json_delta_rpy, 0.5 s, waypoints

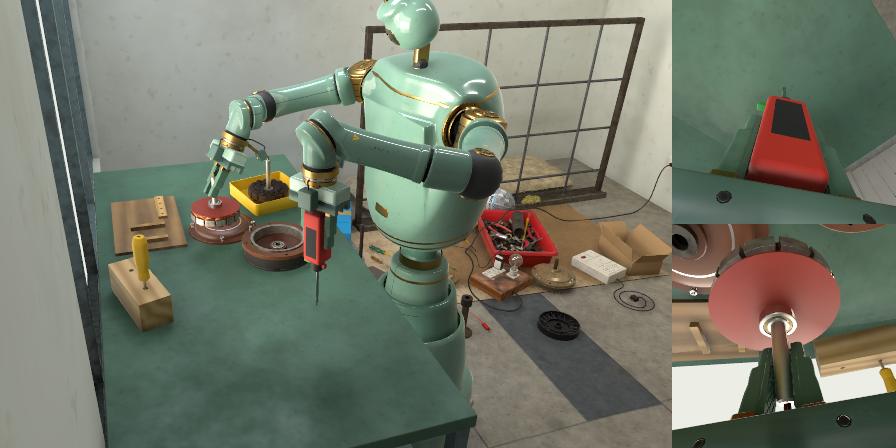R 581 -134 162, 50 7 -86, -13 99 1, 14. L 520 320 244, 0 0 -100, -40 92 0, 42. Base. Camera 1026 1250 842, -45 -76 -47, -87 49 4

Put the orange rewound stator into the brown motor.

{"right": {"position": {"x": -122.6, "y": 98.4, "z": -7.3}, "rotation": {"roll": -0.6, "pitch": -0.5, "yaw": 0.3}, "grip": 0.00}, "left": {"position": {"x": -1.0, "y": 0.3, "z": 1.4}, "rotation": {"roll": 0.0, "pitch": -0.1, "yaw": 0.0}, "grip": 0.29}}
